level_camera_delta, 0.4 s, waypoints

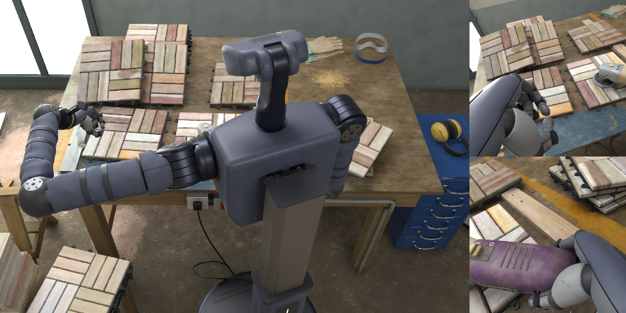R 9 1308 1127, -42 76 50, 84 11 54, 39, tips 15 12 127, 19 72 125, 3 58 126, -12 58 122, -28 60 109. L -418 1058 1041, 47 88 1, 2 0 -100, 0, tips 18 -37 106, 19 -56 108, 6 -44 74, -10 -40 66, -21 -39 60. Base. Camera 1380, 0 75 66, 100 -1 0

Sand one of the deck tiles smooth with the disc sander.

R568497481502512501485t504522499i501480495m501489495l500500500 L501499499500500500500t500500500i500500500m500500500r500501500l500500500 B500500500
